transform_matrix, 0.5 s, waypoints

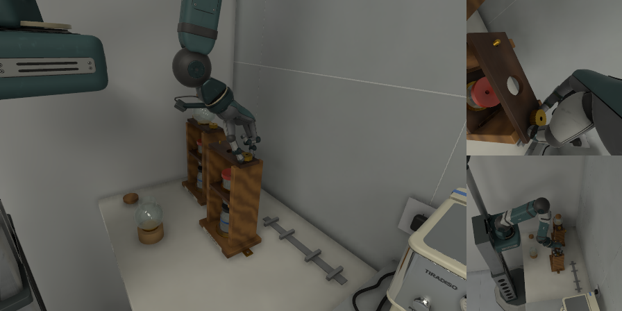R 408 -152 290, 1 -34 -94, 100 3 0, 13, tips 15 27 124, 15 66 125, 7 43 74. Base. Camera -14 -530 540, 64 65 -41, 72 -69 4
matrix: -0.024 1.000 0.011 0.408 0.939 0.027 -0.343 -0.152 -0.343 0.002 -0.939 0.290; gripper: 0.013; thumb: 0.015 0.027 0.124; index: 0.015 0.066 0.125; middle: 0.007 0.043 0.074
base: 0.000 0.000 0.000

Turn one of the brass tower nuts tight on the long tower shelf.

matrix: 0.114 0.993 -0.027 0.409 0.966 -0.118 -0.230 -0.152 -0.231 0.000 -0.973 0.290; gripper: 0.000; thumb: 0.017 0.044 0.120; index: 0.018 0.050 0.121; middle: 0.007 0.043 0.069
